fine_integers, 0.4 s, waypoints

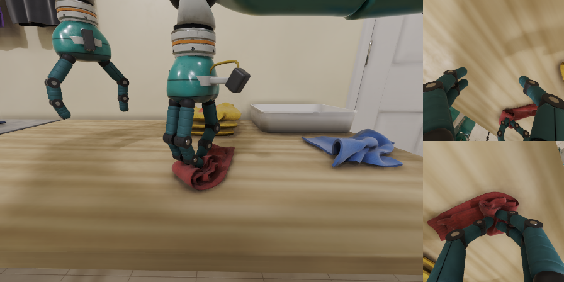R 462 23 816, 1 -1 -100, -82 58 -1, 2, tips 0 -8 143, 12 12 145, -12 11 145. L 561 237 883, 0 -1 -100, 72 -69 1, 91, tips 0 54 146, 12 -54 147, -12 -54 147. Base. Head 0 17. Camera 185 0 927, 96 0 -30, 0 -100 0
46164,2274,81583,-14382,27835,-174,235,0,-827,14298,1152,1161,14480,-1151,1075,14494,56140,23652,88314,28813,12242,-17,9092,0,5432,14595,1151,-5369,14685,-1152,-5370,14700,0,0,0,0,3004

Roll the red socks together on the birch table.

46231,2169,81767,-14855,28597,3918,654,0,-1309,14445,1151,1330,14602,-1152,1283,14605,56146,23651,88312,28817,12243,-18,9148,0,5457,14591,1151,-5373,14680,-1152,-5374,14695,9,1,0,0,2995
